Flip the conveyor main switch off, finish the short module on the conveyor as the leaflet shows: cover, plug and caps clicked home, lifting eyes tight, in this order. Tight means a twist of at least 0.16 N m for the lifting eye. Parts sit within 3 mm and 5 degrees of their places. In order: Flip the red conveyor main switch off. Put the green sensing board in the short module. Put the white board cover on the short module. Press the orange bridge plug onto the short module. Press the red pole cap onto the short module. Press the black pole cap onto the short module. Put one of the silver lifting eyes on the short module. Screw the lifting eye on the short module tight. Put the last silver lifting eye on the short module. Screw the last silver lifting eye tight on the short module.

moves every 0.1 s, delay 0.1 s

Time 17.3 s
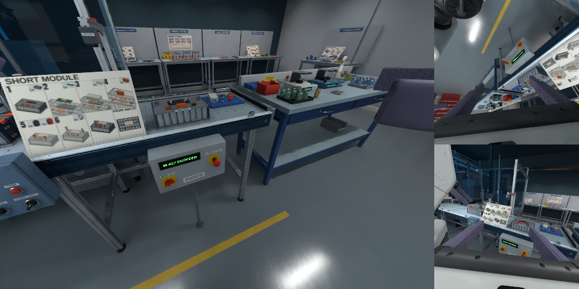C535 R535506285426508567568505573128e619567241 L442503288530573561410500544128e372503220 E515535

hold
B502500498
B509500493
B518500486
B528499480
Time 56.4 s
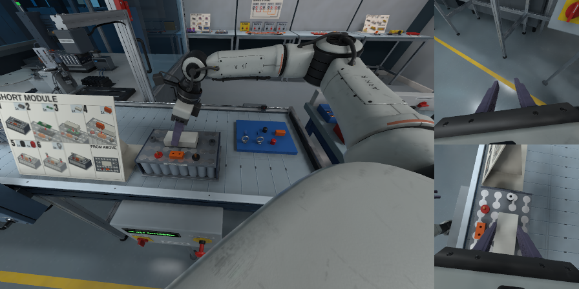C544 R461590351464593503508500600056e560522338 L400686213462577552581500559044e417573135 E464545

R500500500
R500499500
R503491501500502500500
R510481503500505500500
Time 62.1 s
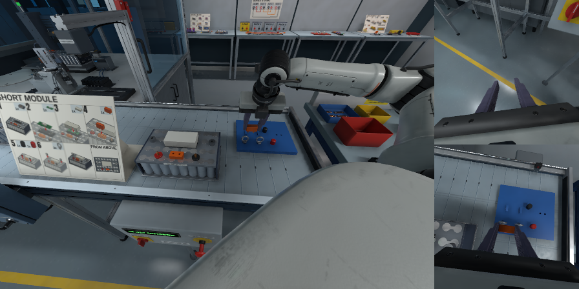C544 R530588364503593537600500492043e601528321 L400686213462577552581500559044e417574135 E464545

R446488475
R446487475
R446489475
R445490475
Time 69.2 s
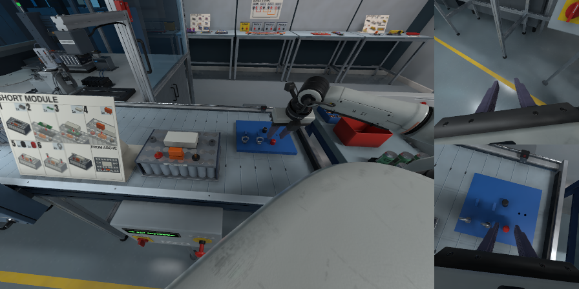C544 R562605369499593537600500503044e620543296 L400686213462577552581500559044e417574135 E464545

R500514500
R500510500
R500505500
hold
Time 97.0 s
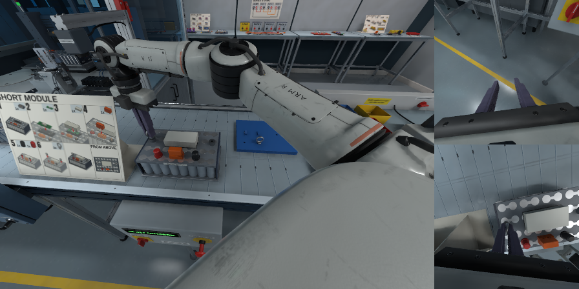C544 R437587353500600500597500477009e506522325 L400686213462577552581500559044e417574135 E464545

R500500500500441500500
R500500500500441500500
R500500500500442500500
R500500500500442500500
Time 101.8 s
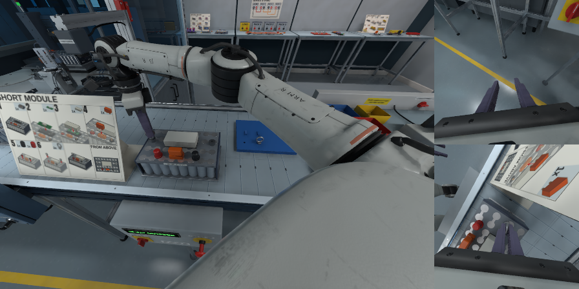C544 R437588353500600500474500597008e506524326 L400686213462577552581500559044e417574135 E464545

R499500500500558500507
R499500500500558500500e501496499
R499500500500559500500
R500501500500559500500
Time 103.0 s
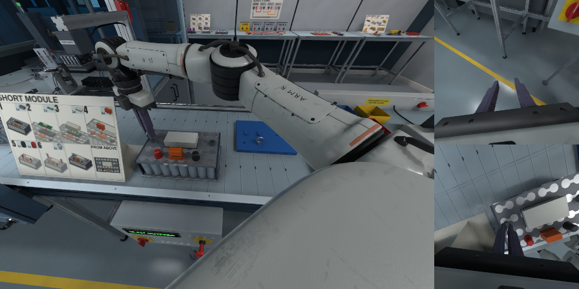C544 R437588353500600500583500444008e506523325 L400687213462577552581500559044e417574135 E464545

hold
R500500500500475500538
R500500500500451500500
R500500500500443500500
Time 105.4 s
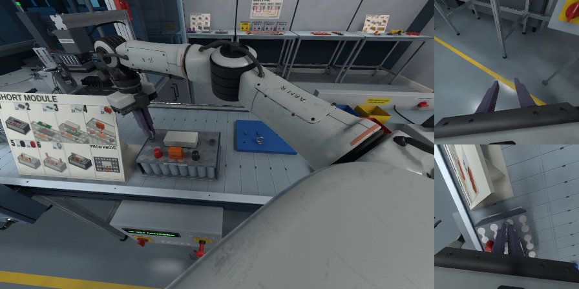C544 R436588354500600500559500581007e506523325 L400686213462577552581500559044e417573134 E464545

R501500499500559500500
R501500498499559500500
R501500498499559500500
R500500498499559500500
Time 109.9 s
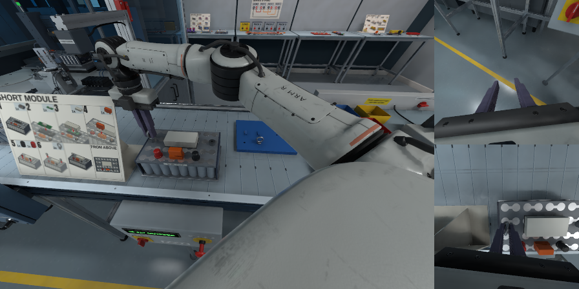C544 R437588353500600500599500487024e506523325 L400686213462577552581500559044e417574135 E464545

R500500501500441500500
R500500500500442500500
R500500501500442500500
R500500501500441500500
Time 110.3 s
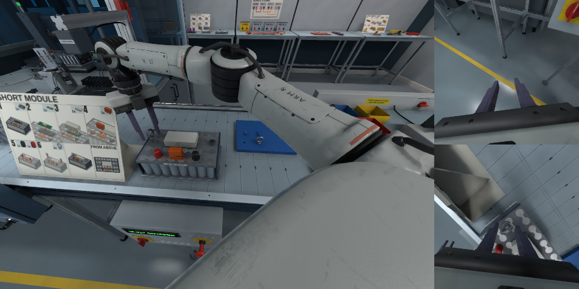C544 R437588353500600500563500578045e506524325 L400686213462577552581500559044e417574135 E464545

R500500500500441500500
R500500500500442500500
R500500500500442500500
R500500500500441500462
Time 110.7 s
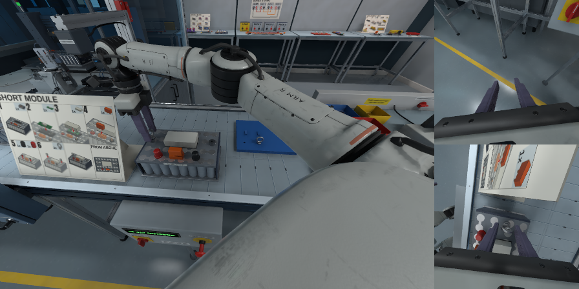C544 R437588353500600500489500599045e506525326 L400686213462577552581500559044e417574135 E464545

R500500500500441500500
R500500500500450500500
R500501500500492500500
R500501500500536500500
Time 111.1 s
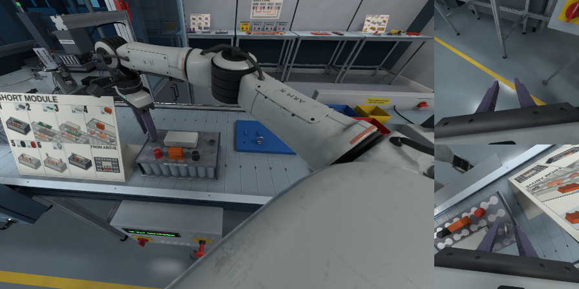C544 R437588353500600500429500571026e506525326 L400686213462577552581500559044e417574135 E464545

R500500500500555500500e500495499
R500500500500558500500
R500500500500558500500
R500500500500559500500
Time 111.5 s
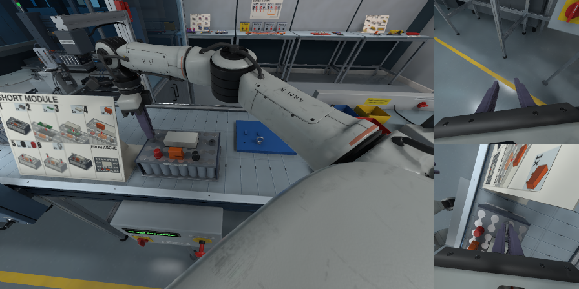C544 R437589353500600500507500600008e506524325 L400686213462577552581500559044e417574135 E464545

R500500500500559500500
R500500500500558500500
R500500500500558500500
R500500500500559500500
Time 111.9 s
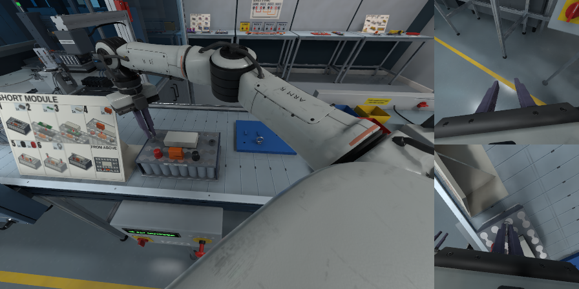C544 R437589353500600500582500557008e506524325 L400686213462577552581500559044e417574135 E464545

R500500500500559500500
R500500500500559500500
R500500500500559500500
R500500500500550500538
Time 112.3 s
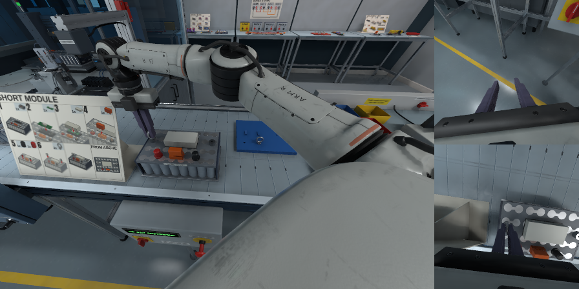C544 R437589353500600500598500481008e506523325 L400686213462577552581500559044e417574135 E464545

R500500500500508500500
R500500500500465500500
R500500500500445500500
R500500500500441500500
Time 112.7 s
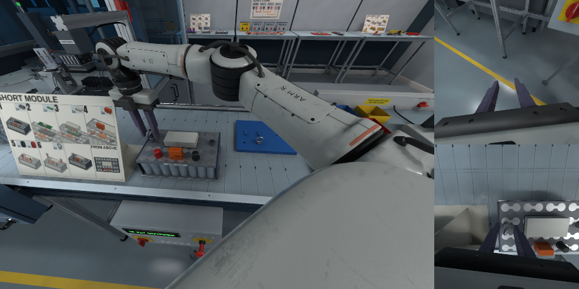C544 R437589353500600500600500500046e506523325 L400686213462577552581500559044e417574135 E464545

R500500500500442500500
R500500500500446500500
R500500500500466500500
R500500500500488500500
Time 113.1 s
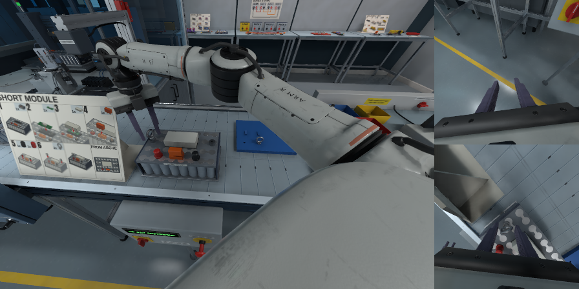C544 R437589353500600500576500565046e506524325 L400686213462577552581500559044e417574135 E464545

hold
hold
R500500500500476500500
R500500500500451500500
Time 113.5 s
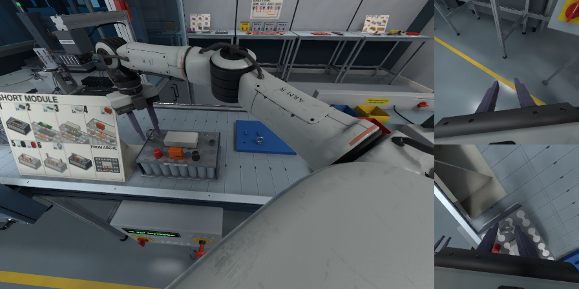C544 R437589353500600500570500572046e506524325 L400686213462577552581500559044e417574135 E464545

R500500500500442500500
R500500500500441500500
R500500500500442500500
R500500500500442500462
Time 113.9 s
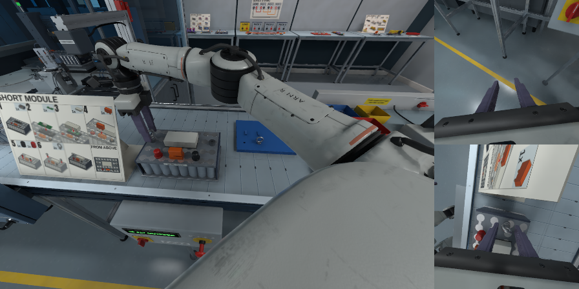C544 R437588353500600500478500598046e506525326 L400686213462577552581500559044e417574135 E464545

R500500500500441500500
R500500500500450500500
R500500500500492500500
R500500500500535500500
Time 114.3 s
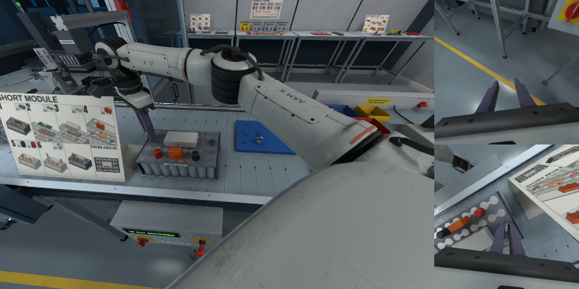C544 R437588353500600500425500566008e506525326 L400686213462577552581500559044e417574135 E464545

R500500499500555500500
R500500500500559500500
R500500500500559500497
R500500500500559500507e501496499
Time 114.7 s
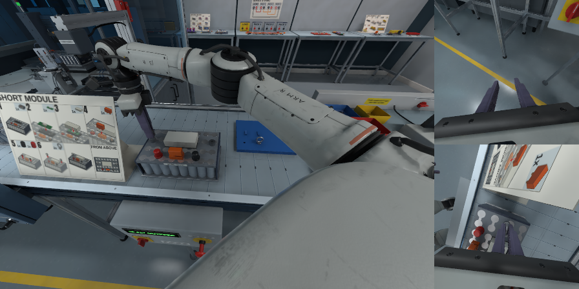C544 R437588353501600500496500600008e506525326 L400686213462577552581500559044e417574135 E464545

R500500500500558501500
R500500500500558500500
R500500500500559500500
R500500500500559500500
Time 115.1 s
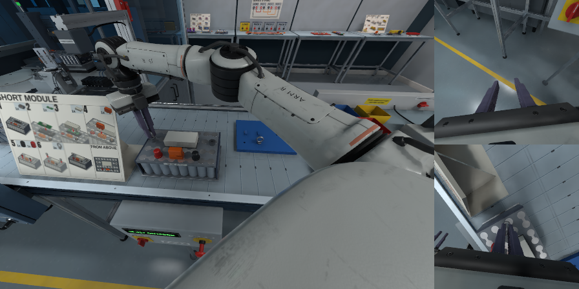C544 R437588353500600500583500556008e506523325 L400686213462577552581500559044e417574135 E464545

R500500500500558500500
R500500500500558500500
R500500500500559500500
R500500500500551500538
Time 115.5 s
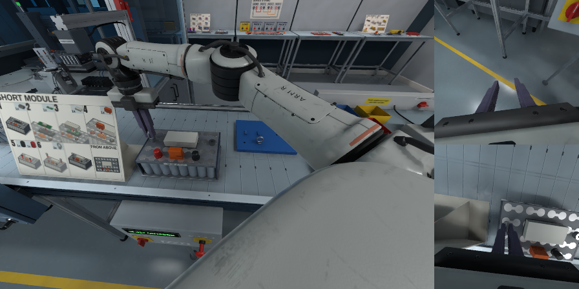C544 R437588353500600500598500482008e506523325 L400686213462577552581500559044e417574135 E464545

R500500500500509500500
R500500500500464500500
R500501500500445500500
R500501500500442500500
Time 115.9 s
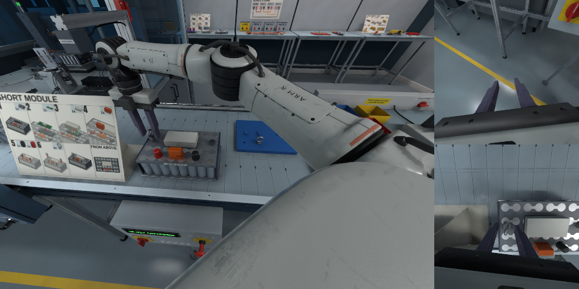C544 R437588353500600500599500489046e506523325 L400686213462577552581500559044e417574135 E464545

R500500500500441500500
R500500500500441500500
R500500500500442500500
R500500500500442500500
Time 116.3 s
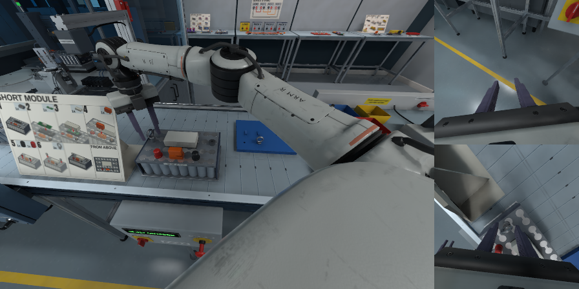C544 R437589353500600500571500570046e506524325 L400686213462577552581500559044e417574135 E464545

R500500500501441500500
R500500500500441501500
R500500500500442500500
R500500500500442500462
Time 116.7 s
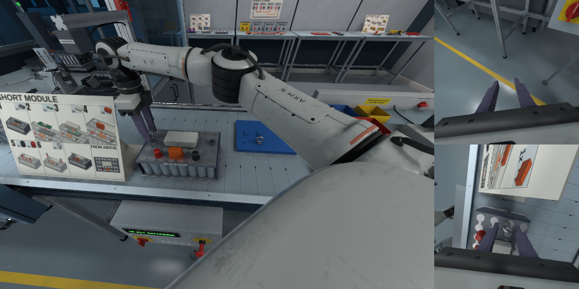C544 R437588353500600500489500599046e507525326 L400686213462577552581500559044e417574135 E464545

R499500499500441500500
R500500500500447500461
R500500500500474500500
R500500500500505500500
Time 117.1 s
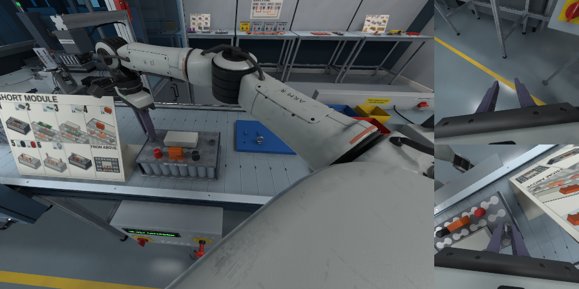C544 R437588353500600500421500562008e507525326 L400686213462577552581500559044e417574135 E464545

R500500500500528500500
R500500500500541500500
R500500500500545500500
R500500500500544500500e500495499
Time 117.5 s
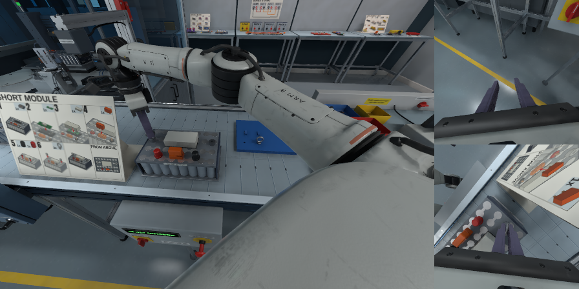C544 R437588353500600500464500593008e506525326 L400686213462577552581500559044e417574135 E464545

R500500500500538500500
R500500500500530500500
R500500500500521500500
R500500500500514500500
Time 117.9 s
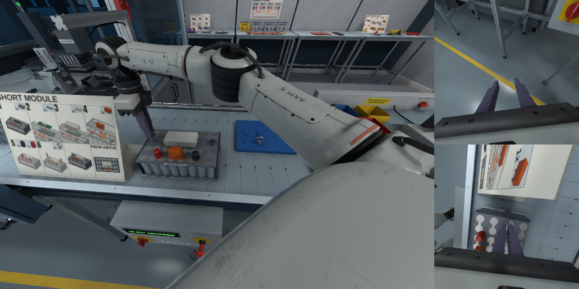C544 R437588353500600500509500600008e506524325 L400686213462577552581500559044e417574135 E464545

R500500500500508500500
hold
hold
R500500500500502500522
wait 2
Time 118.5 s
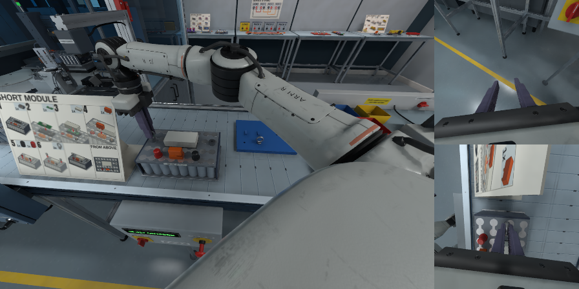C544 R437588353500600500515500599009e506524326 L400686213462577552581500559044e417574135 E464545

hold
hold
R500500500500500500500
R500498500
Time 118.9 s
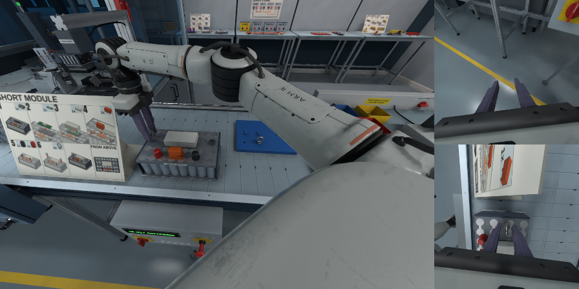C544 R437588353500600500517500599031e506524326 L400686213462577552581500559044e417574135 E464545

R501490500
R504480500
R515470502
R529466504500499500500
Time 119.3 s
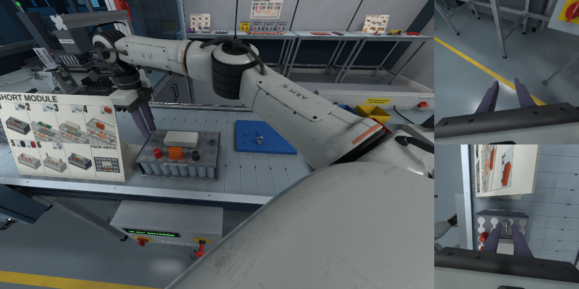C544 R437584353500600500516500599031e507521326 L400686213462577552581500559044e417574135 E464545

R544473507500498500500
R553484508
R558494508499498500500
R559500508
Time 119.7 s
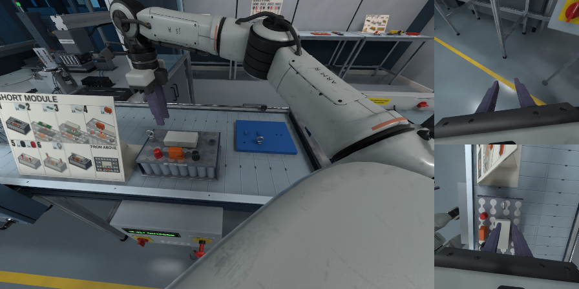C544 R455572356500600501514499599031e526515334 L400686213462577552581500559044e417574135 E464545

R559505508499498499500
R559508508499498499500
R559511508499498499500
R558512509
